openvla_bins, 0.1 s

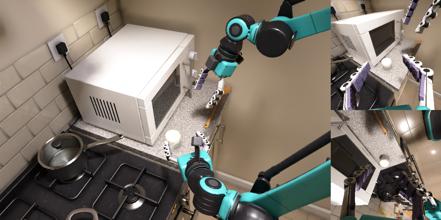R 134 -51 876, -30 70 65, 34 71 -61, 82. L 56 97 807, -17 -38 91, 96 -27 7, 92. Camera 827, -7 -71 -70

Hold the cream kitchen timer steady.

121 136 136 134 132 121 180 127 132 146 128 126 130 202
